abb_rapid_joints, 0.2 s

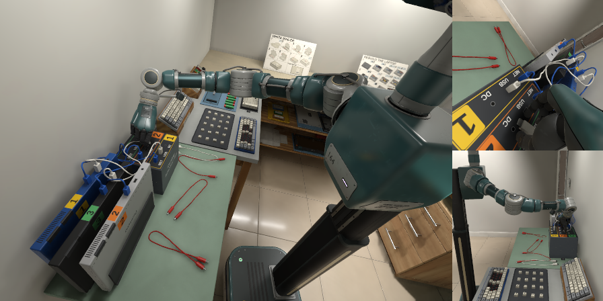R joints 63 44 -61 56 106 -78 -94, 626 -269 165, 16 1 -99, -5 100 0, 13, tips 15 28 124, 15 69 125, 7 44 72, -10 41 63, -22 40 58. Torso joints 793. Base. Camera 440 329 716, -14 -72 -68, -99 4 16
MoveAbsJ [63.1,44.5,-61.0,55.6,106.4,-77.5,-94.3], vmax, fine, tool0;
g_MoveTo 13.3;
Set_thumb [14.6,27.9,123.8];
Set_index [15.2,68.9,125.2];
Set_middle [6.6,43.6,72.1];
Set_ring [-10.1,41.0,63.2];
Set_little [-22.0,40.0,57.7];
Set_torso [792.6];
Set_base [0.0,0.0,0.0];

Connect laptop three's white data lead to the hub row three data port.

MoveAbsJ [63.5,42.5,-59.9,51.7,106.9,-80.6,-105.3], vmax, fine, tool0;
g_MoveTo 12.5;
Set_thumb [14.1,27.7,123.8];
Set_index [15.1,66.3,125.2];
Set_middle [6.6,43.8,73.8];
Set_ring [-10.1,41.0,64.4];
Set_little [-21.7,39.9,58.3];
